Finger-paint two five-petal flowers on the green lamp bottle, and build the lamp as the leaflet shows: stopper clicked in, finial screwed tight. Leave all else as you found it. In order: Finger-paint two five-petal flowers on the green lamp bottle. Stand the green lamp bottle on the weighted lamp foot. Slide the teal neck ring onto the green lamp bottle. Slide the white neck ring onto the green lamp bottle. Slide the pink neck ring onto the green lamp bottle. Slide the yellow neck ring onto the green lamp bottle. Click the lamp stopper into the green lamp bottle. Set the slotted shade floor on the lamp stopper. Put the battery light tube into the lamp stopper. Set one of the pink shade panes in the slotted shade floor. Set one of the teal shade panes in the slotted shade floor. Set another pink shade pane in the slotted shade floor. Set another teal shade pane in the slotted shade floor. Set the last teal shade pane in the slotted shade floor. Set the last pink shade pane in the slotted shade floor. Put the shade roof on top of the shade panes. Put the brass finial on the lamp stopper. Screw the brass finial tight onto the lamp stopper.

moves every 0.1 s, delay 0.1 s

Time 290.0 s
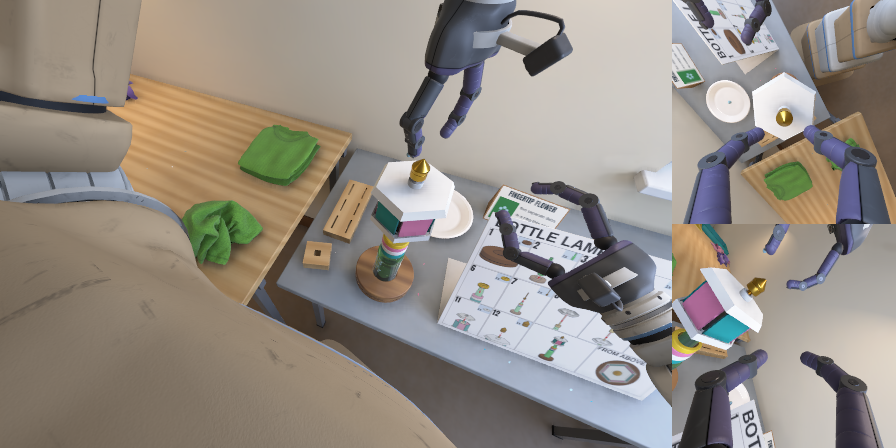C554 R566570310460500592557422525037t500473646i500527646e623562199 L532553326500600500421500438046t500531646i500469646e475478318 E540555

R499498499
hold
hold
hold
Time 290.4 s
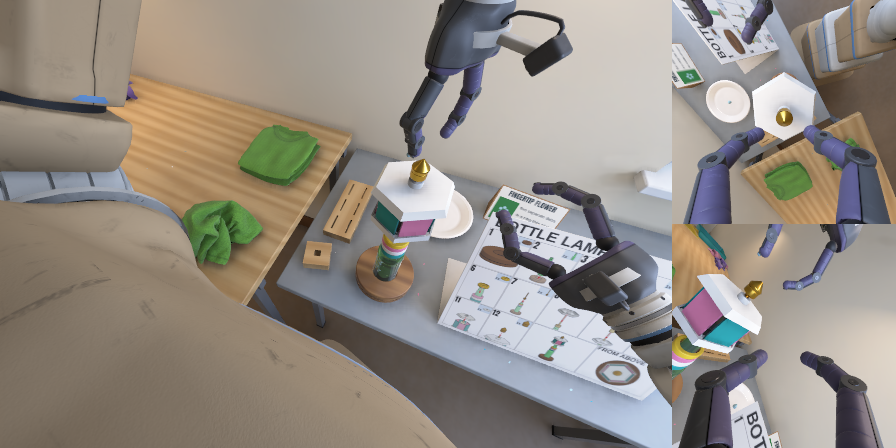C554 R566569310460500592559423526037t500473646i500527646e623562198 L532553326500600500421500438046t500531646i500469646e475478318 E540555

hold
R498499500
R497499501
hold
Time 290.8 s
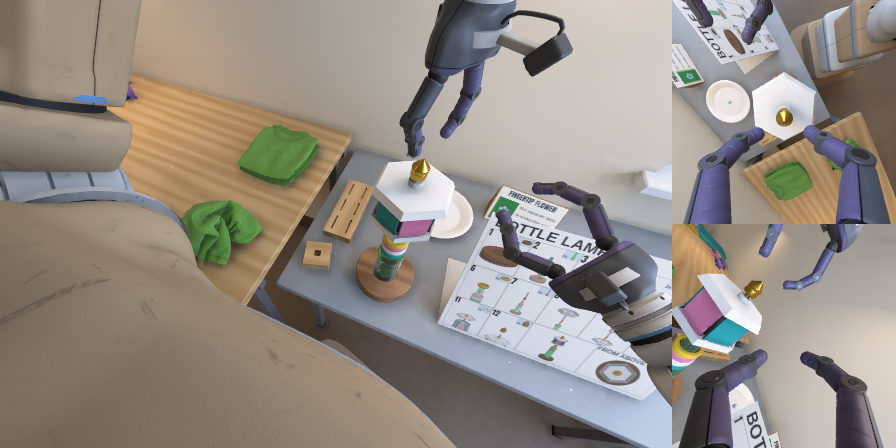C554 R566570310460500592559423525037t500473646i500527646e623562198 L532553326500600500421500438046t500531646i500469646e475478318 E540555

hold
hold
R496507493499500503500t500493500i500507500
R493517487497500506500
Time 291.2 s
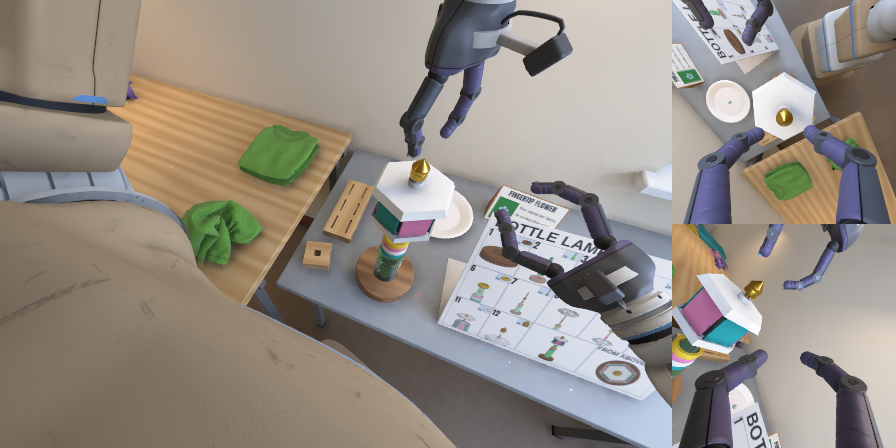C554 R565571309460500592560424526039t500472646i500528646e623563198 L532553326500600500421500438046t500531646i500469646e475478317 E540555

R486528483493500512500e494515492
R478535482490501518500e490521494
R471536487488502523500
R467535493488502527500
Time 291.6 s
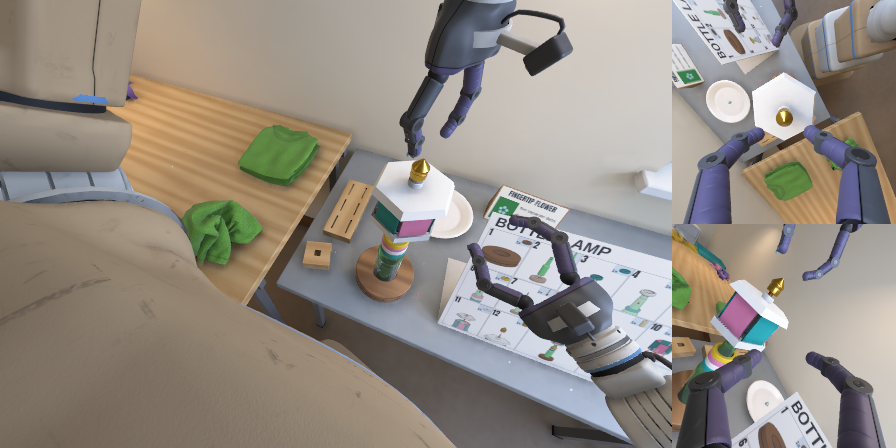C554 R557585303461503592577446534051t500466646i500533646e618572195 L532553326500600500421500438046t500531646i500469646e475478318 E540555

R468533499489502529500
R470532504491502529500
R471531509493501527500
R473528513494501523500
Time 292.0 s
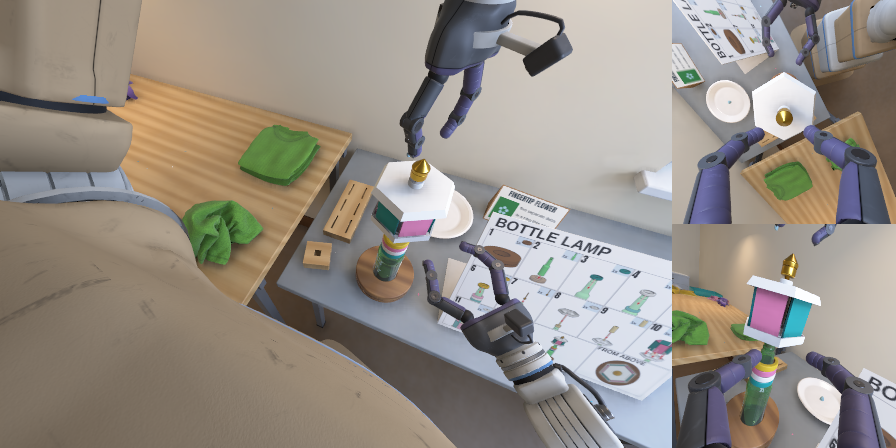C554 R546598304462500593591483537051t500466646i500534646e610583197 L532553326500600500421500438046t500531646i500469646e476478318 E540555

R480517515496501513500e478516517
R488506515e488506517
R494501509500500500500
R498499503500500500500
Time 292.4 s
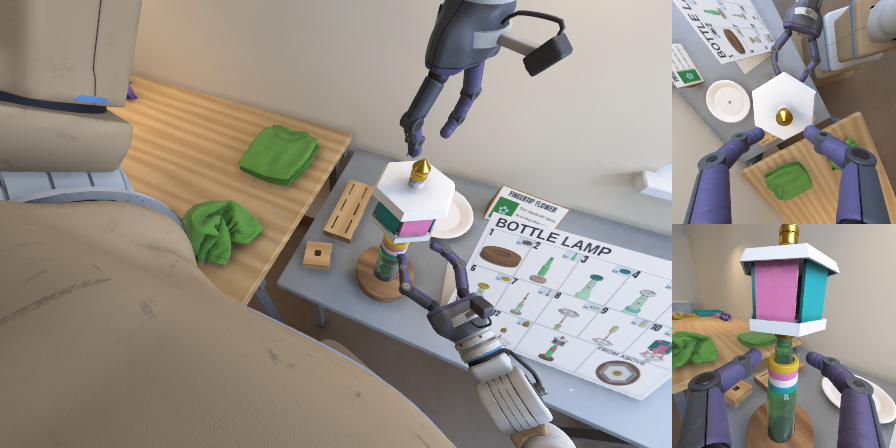C554 R539605310463498593593500537051t500466646i500534646e600592203 L533553326500600500421500438046t500531646i500469646e476478318 E540555

hold
hold
R496496508
R493494517t500505500i500496500
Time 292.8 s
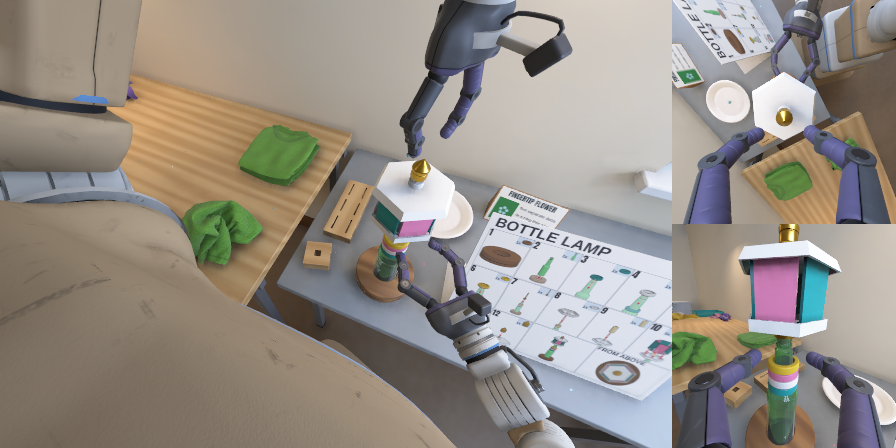C554 R538604312463498593593500537051t500466646i500534646e599592205 L532553326500600500421500438046t500531646i500469646e476478318 E540555

R491492522t500503500
R490492523t500504500
R490494520t500502500i500496500
R493495517t500506499i500492499
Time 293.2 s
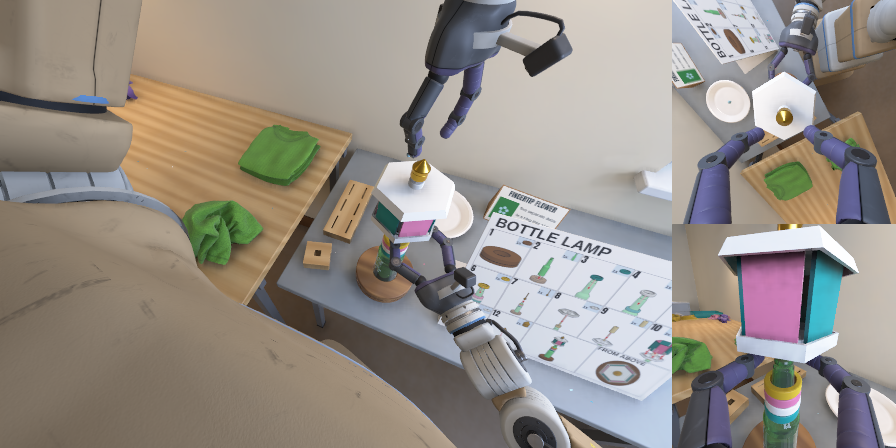C554 R534602320463498593593500537044t500470646i500530646e596592212 L533553326500600500421500438046t500531646i500469646e476478317 E540555

R496496509t500502500i500498500
R498498502t500499500i500501500 L499499499
hold
Rt500504501i500496501
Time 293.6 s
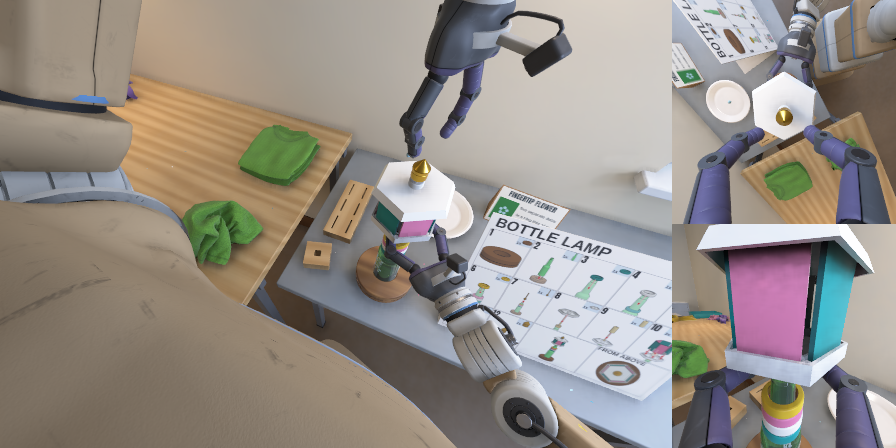C554 R533601324463498593593500537040t500471646i500528646e593592216 L532553326500600500421500438046t500531646i500469646e476478318 E540555

Rt500504501i500496501
Rt500504500
Ri500499500
Rt500505499i500493498
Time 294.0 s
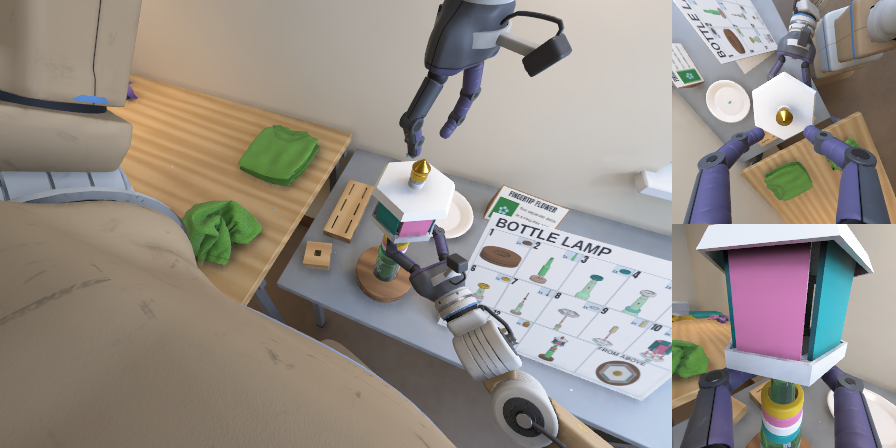C554 R533601324463498593593500537033t500475646i500525647e593592216 L532553326500600500421500438046t500531646i500469646e476478318 E540555

Rt500507498i500490497
hold
hold
hold
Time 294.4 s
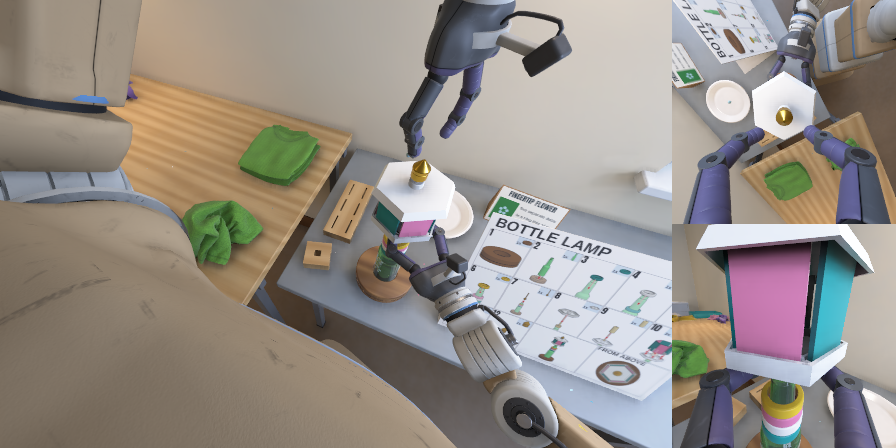C554 R533601324463498593593500537030t500477646i500523646e593592216 L532553326500600500421500438046t500531646i500469646e476478318 E540555

hold
R500499498
hold
hold
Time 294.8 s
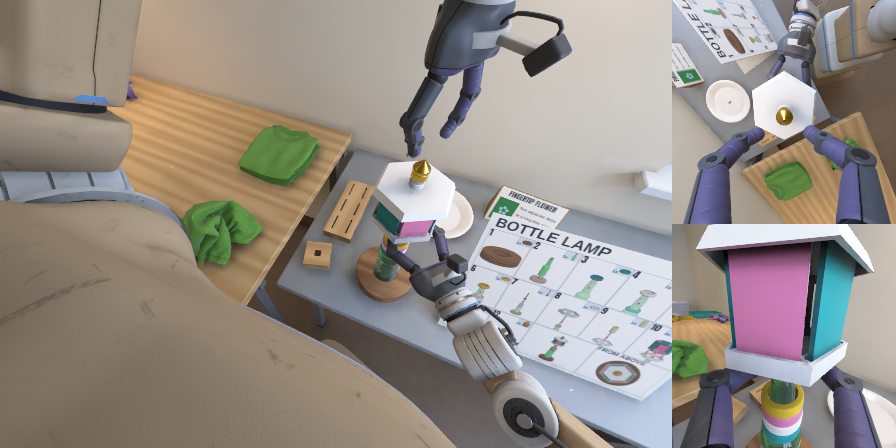C554 R533601324463498593593500537030t500477646i500523646e593592215 L532553326500600500421500438046t500531646i500469646e476478318 E540555

R500499499
hold
L499500499
L499508498
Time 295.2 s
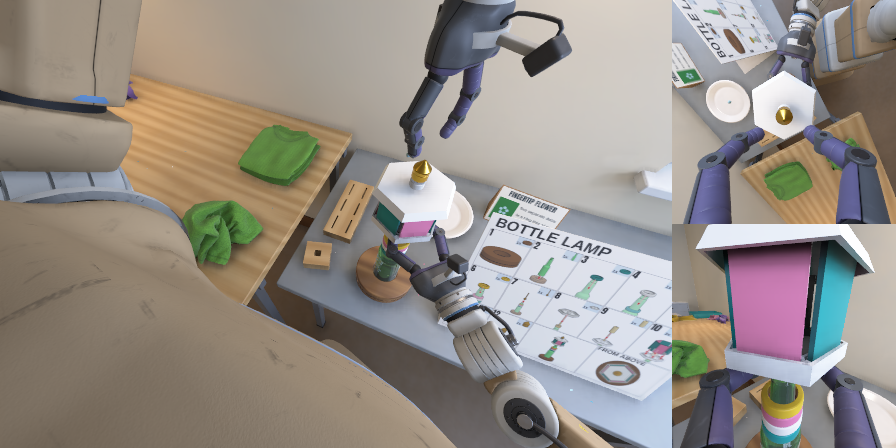C554 R533601324463498593593500537030t500477646i500523646e593592215 L532553326500600500421500438046t500531646i500469646e476478318 E540555

L500517497
L500522498
L499524498
L499521498
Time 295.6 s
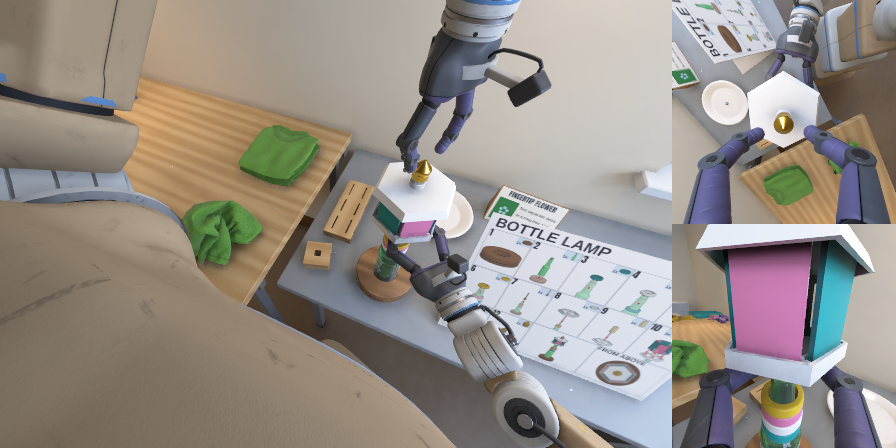C554 R533601324463498593593500537030t500477646i500523646e593592215 L533561325500600500421500438046t500531646i500469646e476481321 E540555

L499515498
L499508499
hold
hold
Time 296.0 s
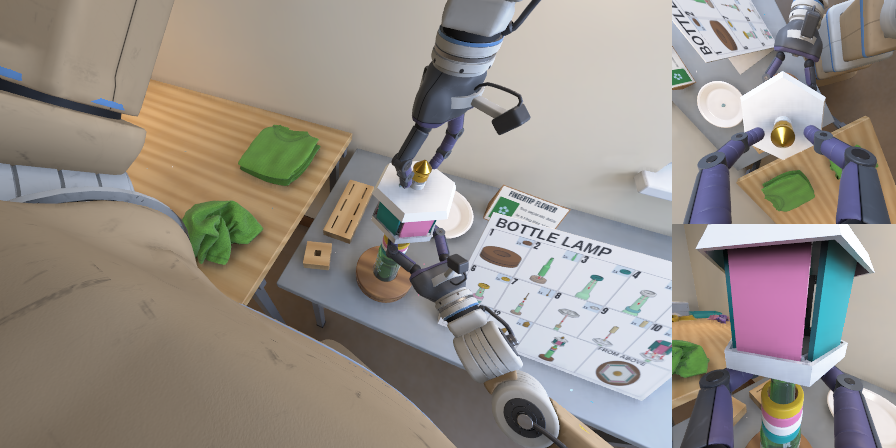C554 R533601324463498593593500537030t500477646i500523646e593592215 L533567325500600500421500438046t500531646i500469646e477485325 E540555

Lt500494500i500506500
Lt500488500i500512500
Lt500488500
Lt500489500i500511500
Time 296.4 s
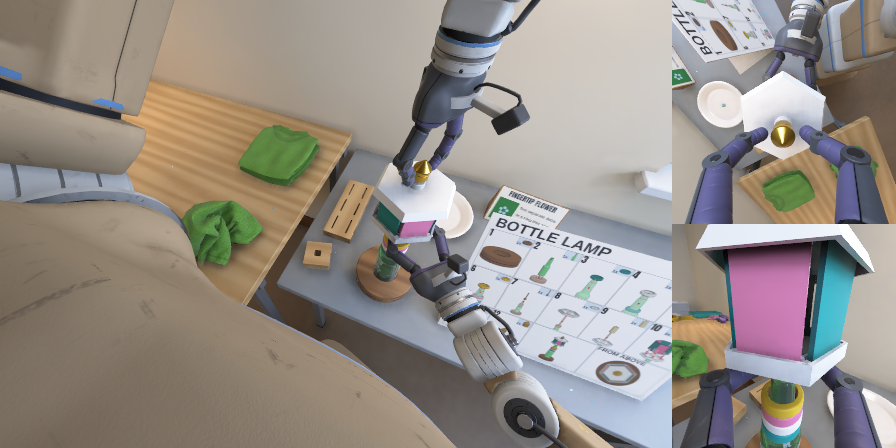C554 R533601324463498593593500537030t500477646i500523646e594592215 L533567325500600500421500438031t500523646i500476647e477485325 E540555

Lt500492497i500512496
Lt500481492i500529487
Lt500471483i500542473
Lt500469482i500544471
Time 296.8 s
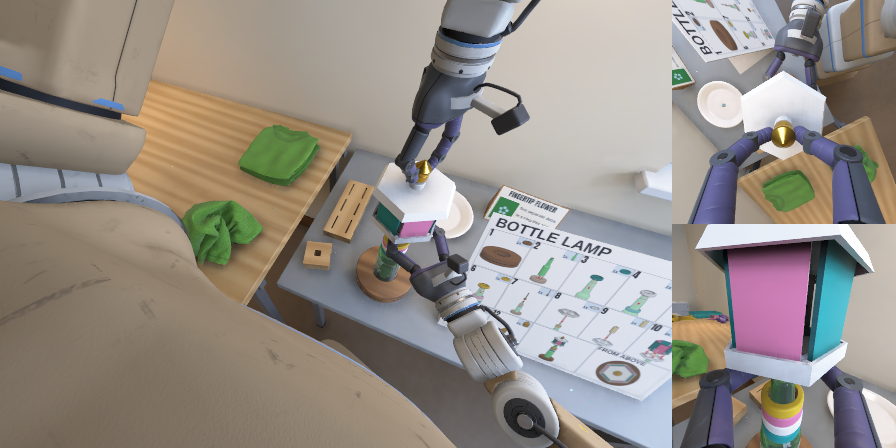C554 R533601324463498593593500537030t500477646i500523646e593592215 L533567325500600500421500438018t500517645i500483646e477485325 E540555

Lt500468482i500544471
Li500544471
hold
Li500545470
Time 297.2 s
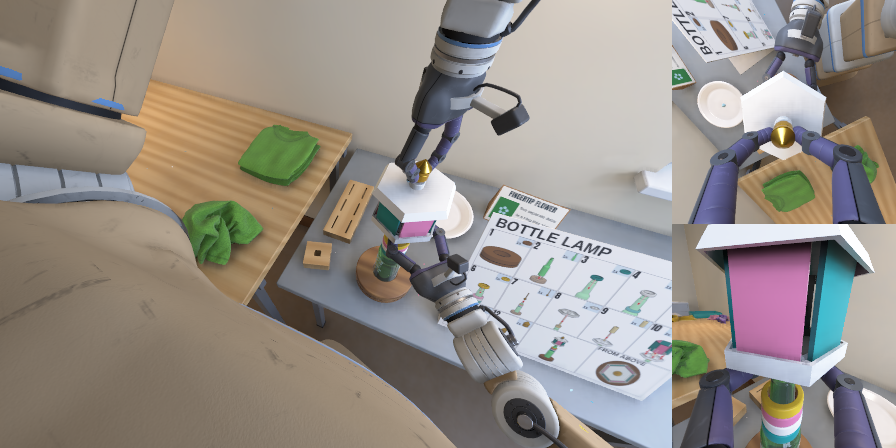C554 R533601324463498593593500537030t500477646i500523646e594592215 L533567325500600500421500438017t500516645i500483646e477485325 E540555

hold
hold
L500500499
L500500499500512500500
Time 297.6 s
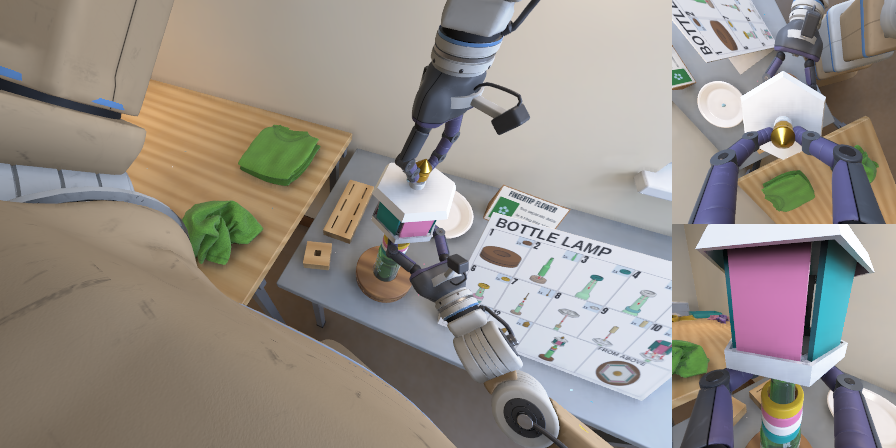C554 R533601324463498593593500537030t500477646i500523646e593592215 L533567325500600500421500438017t500516645i500483646e477485325 E540555

L499500499500534500500e501495494
L499499499500549500500
L499499498501554500500
L499499499501556500500e501492490
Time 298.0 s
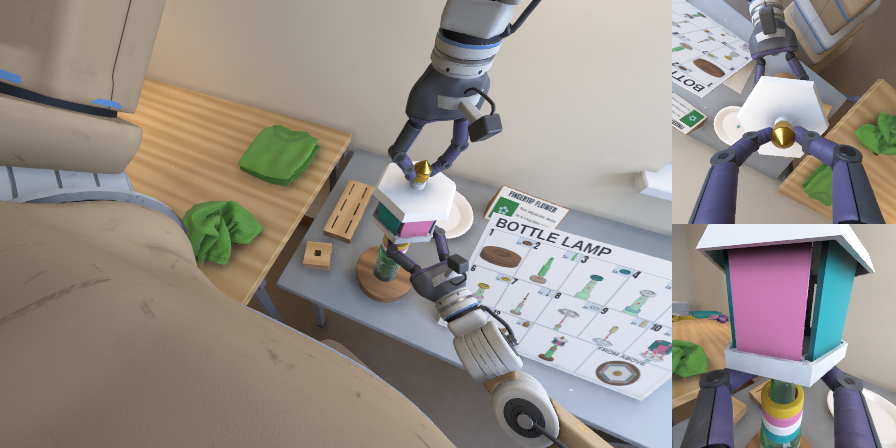C554 R533601324463498593593500537030t500477646i500523646e594592215 L533568325500600500400500496017t500516645i500483646e477483322 E540555

L499499499500557500500
L499499499500555500500
L499499499500556500500
L499499498500555501500e503500497
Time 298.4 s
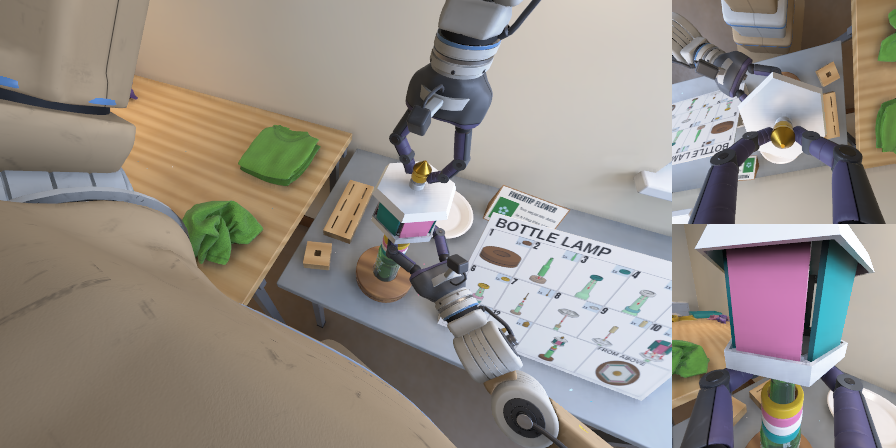C554 R533601324463498593593500537030t500477646i500523646e593592215 L533568325501600500430501572017t500516645i500483646e476480319 E540555

L499499498501555501500
L500499499501556500500e502502501
L499499499500556500500
L499499499500555500500e501502501
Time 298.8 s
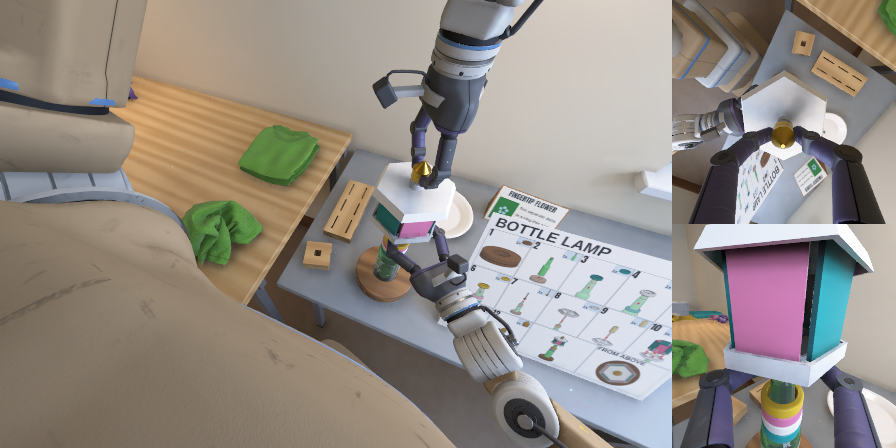C554 R533601324463498593593500537030t500476646i500523646e593592215 L533568325500600500496500600017t500516645i500483646e477480319 E540555

Re502497503 L499498499500555500500
L499498499500555500500e502501500
L499499499501555500500e502503503
L499498499501555499500
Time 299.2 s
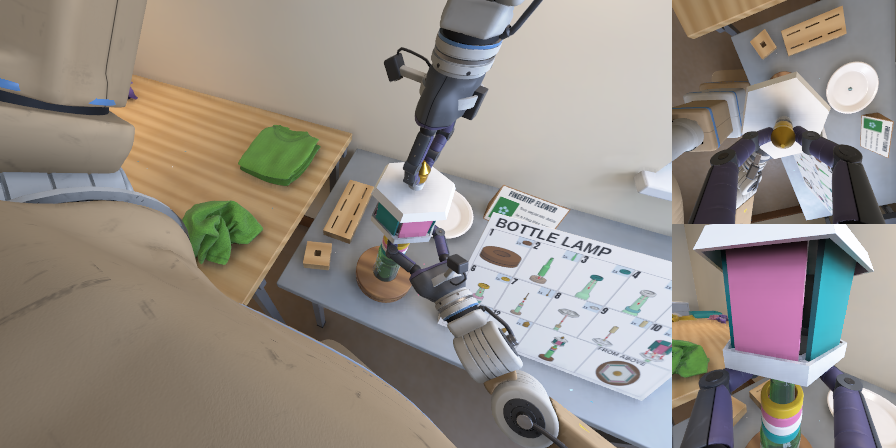C554 R533601324463498593593500537030t500476646i500522646e594591216 L533568325500600500577500563017t500516645i500483646e477480319 E540555

L499498499500555500500e501500500
L499498499500555500500e502502501
Rt500507498i500493498 L500498499500556500500
L499498499501556499500e501501500
